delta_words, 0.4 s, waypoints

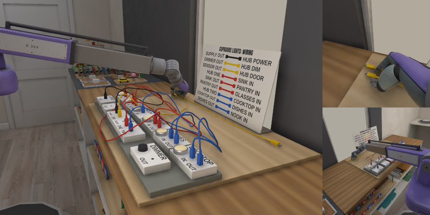R 74 345 1338, -33 79 51, 90 10 43, 3, tips 15 34 122, 15 68 123, 6 36 87, -8 31 78, -18 32 70. Base. Camera 1212, 0 30 95, 100 1 0

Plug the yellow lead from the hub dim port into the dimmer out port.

R left 2 down 2 away 1 tipaway 0 close 3t500506500i501494499m499500500r500500499l500500500 B500500500
